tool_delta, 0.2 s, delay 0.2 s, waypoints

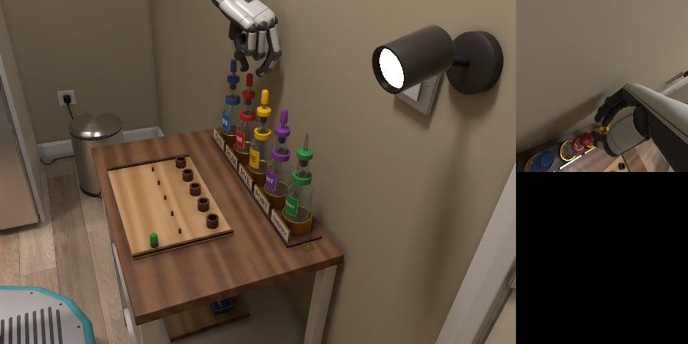R 11 408 1059, 4 100 1, 91 -3 -41, 24, tips 21 44 177, 34 89 178, 9 90 178, -14 57 92, -30 56 84. Base. Camera 690, 3 56 83, 100 -5 0

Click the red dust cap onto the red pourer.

R497517511502497508500t500499500i500500500m500500500r500500502l500500501 B501500500
